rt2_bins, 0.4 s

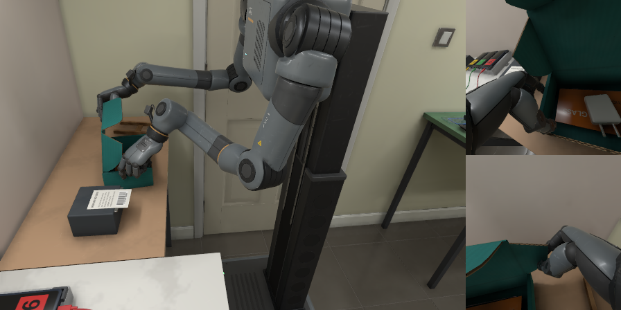R 583 -285 129, 21 59 -78, 94 -34 0, 0, tips 15 38 123, 24 49 124, 6 44 72, -13 40 64. L 458 -39 62, 12 -22 -97, -74 -67 6, 39, tips 17 -8 123, 27 -84 125, 6 -44 75, -13 -40 67. Base. Camera 328 766 626, -18 -83 -53, -98 17 6

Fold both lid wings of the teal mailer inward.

0 112 134 128 128 128 75 255 129 129 128 128 128 128 128 128 125 128 128 125 128 128 128 128 128 128 151 128 128 128 128 128 127 128 128 128 128 128 128 128 128 128
